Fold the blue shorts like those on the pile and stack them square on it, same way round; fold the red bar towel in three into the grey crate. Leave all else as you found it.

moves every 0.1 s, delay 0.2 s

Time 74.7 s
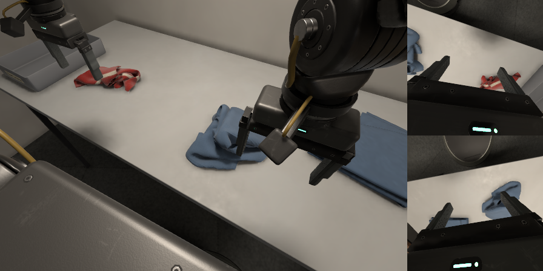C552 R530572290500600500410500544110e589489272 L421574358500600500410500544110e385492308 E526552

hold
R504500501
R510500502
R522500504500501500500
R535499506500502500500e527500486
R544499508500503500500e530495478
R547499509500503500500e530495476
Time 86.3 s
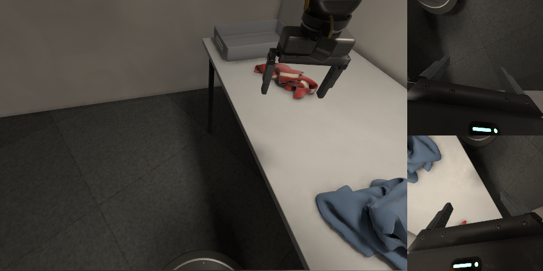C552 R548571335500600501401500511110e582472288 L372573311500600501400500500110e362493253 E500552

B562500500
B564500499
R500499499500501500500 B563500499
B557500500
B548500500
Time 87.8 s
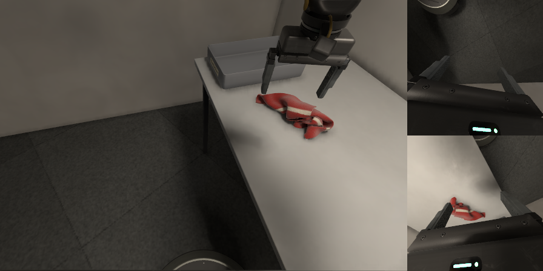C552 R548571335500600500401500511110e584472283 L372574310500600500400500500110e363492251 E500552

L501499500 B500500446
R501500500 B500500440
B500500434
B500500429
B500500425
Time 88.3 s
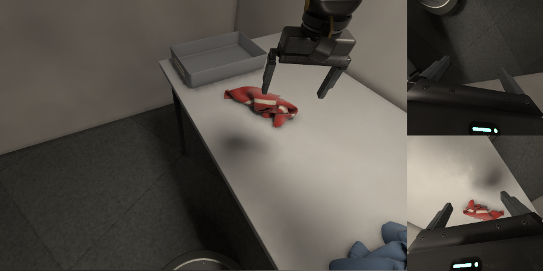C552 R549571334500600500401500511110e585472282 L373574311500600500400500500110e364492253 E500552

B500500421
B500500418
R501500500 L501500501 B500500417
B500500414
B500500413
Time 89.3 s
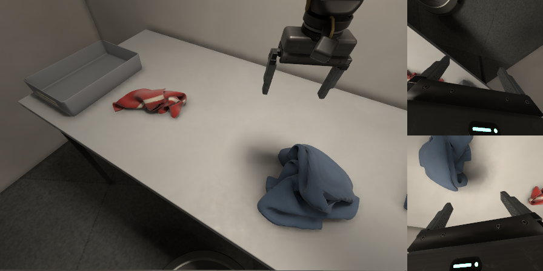C552 R549571334500600500401500512110e585472282 L373574311500600500400500500110e364492254 E500552

B500500424
B500500428
B500500432
L499500499 B500500438
B500500444
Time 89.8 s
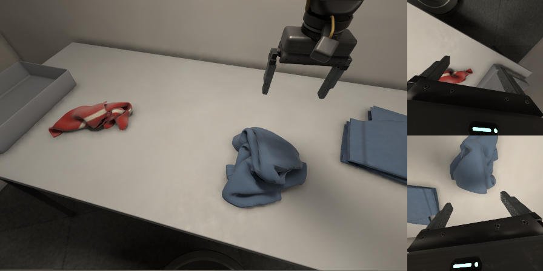C552 R549571334500600500401500511110e584472282 L373574311500600500400500500110e364492253 E500552

R499500500 B500500451
B500500457
B500500463
L500500499 B500500471
B500500479
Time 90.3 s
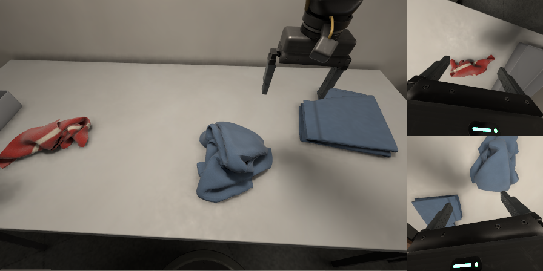C552 R549571334500600500401500511110e584472283 L373574311500600500400500500110e363492251 E500552

R499499500 L499500499 B500500487
L498500499
L499500499
R499500500
hold
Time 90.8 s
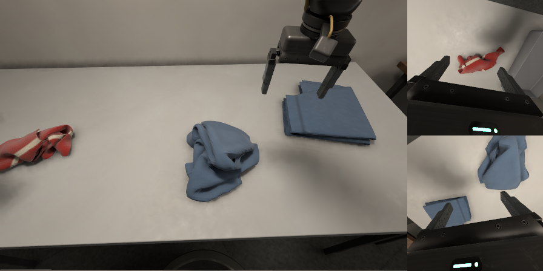C552 R549571335500600500401500511110e583472284 L372574310500600500400500500110e362492249 E500552

hold
hold
hold
L500502499500501499500
L501504499500501497500
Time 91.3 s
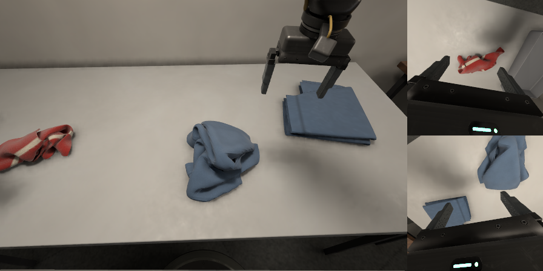C552 R548571335500600500401500511110e582472284 L372574310500600500400500500110e362492249 E500552

L502508499501502495500
L503511499502503492500e490512493
L504514498502505490500e488515491
L506517498503506488500e485519491
L509520498503507486500e483524490
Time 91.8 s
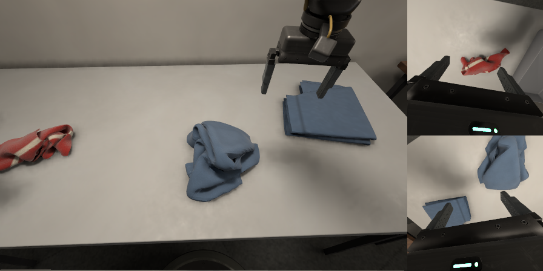C552 R548571335500600500401500511110e583472284 L374578310511599502401511504110e358497247 E500552

L512522499505508484500e481529489
L515524500506509482500e480534489
L519524501507510481500e479540489
L522525501508510479500e481544491
L526525502509510478500e482549492
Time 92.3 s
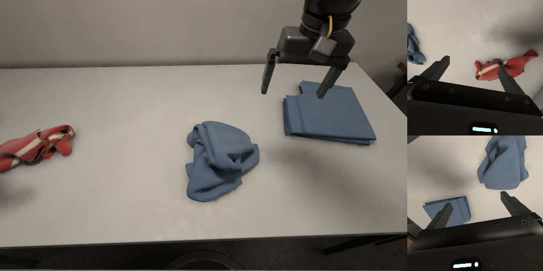C552 R548571335500600500401500511110e583472285 L379589309536593506408534519110e351509243 E500552

L528524504509509478500e484551495
L531524505508507478500e486557498
L533523507507505478500e491561502
L535521509504504478500e495565508
L538520510500503479500e498563515
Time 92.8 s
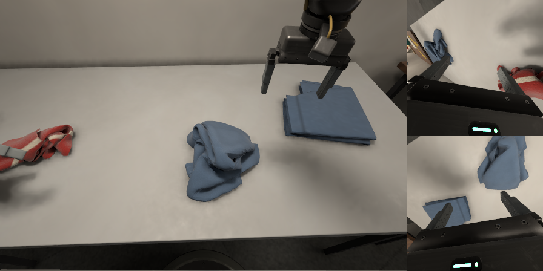C552 R548571335500600500401500511110e583472285 L395602312572569511434563540110e341540240 E500552

L542518511496504480500e505560523
L547515512493505481500e510560532
L553510514491507483500e516556541
L558506514489510485500e523550549
L563501513489513487500e529543556
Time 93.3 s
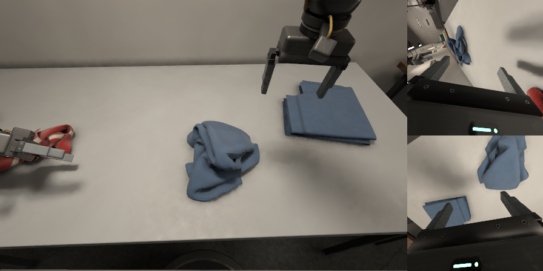C552 R548571335500600500401500511110e583472285 L417611318592540500463585539110e345571253 E500552

L567495511490515489500e534534561
L570491508491518492500e540523564
L570487505493520496500e546513568
L569486502496521501500e550501568
L564488499501521505500e550487564
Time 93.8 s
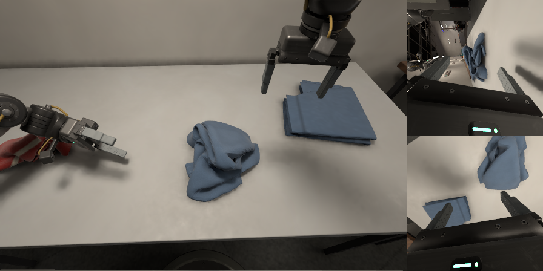C552 R548571335500600500401500511110e583472284 L451608323592521468489595529110e363587285 E500552

L555493498507519509500e547475557
L545499500513517512500e543465549
L533506503517515514500e538459541
L522510507521514515500e533454533
L514513511523513515500e529450525
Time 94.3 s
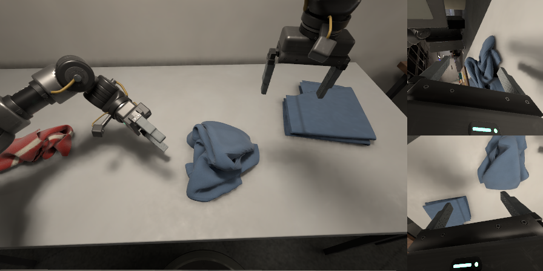C552 R548571335500600500401500511110e582472284 L476606323575538445486589543110e382578309 E500552

L506513515524512515500e526450520
L499512518524512515500e525451516
L493509522523511515500e522452512
L488506525522510515500e522453507
L484503526521509514500e521456503
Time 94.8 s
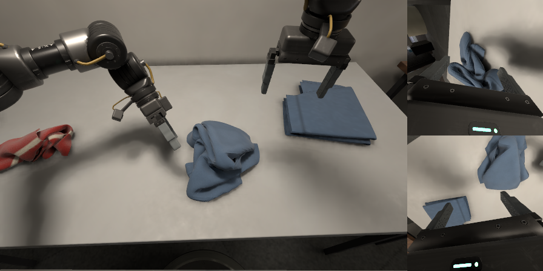C552 R548571335500600500401500512110e582472284 L480612331545578456480557580110e400549323 E500552

L483499526519509514500e519459501
L481496526518508513500e518459498
L480494526516507513500e517463497
L480492524514506512500e515468496
L481491522513505511500e513472495
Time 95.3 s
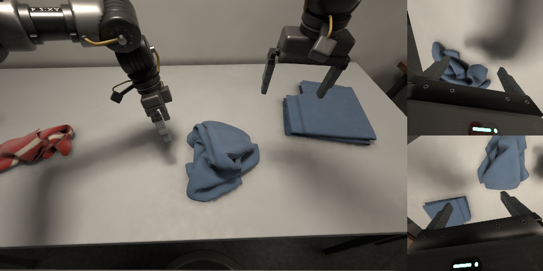C552 R548571335500600500401500511110e582472284 L471611345519596480484523596110e409528323 E500552

L483490520511505509500e511475494
L485490517509504508500e509480495
L488491513507503506500e507484496
L491494510506501505500e505489497
L494496506504501503500e503493498
